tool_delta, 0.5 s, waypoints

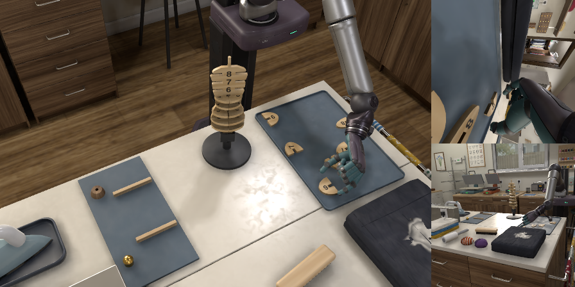R 343 1034 769, -72 59 -36, 46 1 -89, 46, tips 15 5 125, 15 88 126, 6 44 74, -10 41 66, -21 39 59. Base. Camera 1950, 1 75 66, 100 -1 0

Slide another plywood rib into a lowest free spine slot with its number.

R513500509500500500501t500500500i500500500m500500500r500500501l500500500
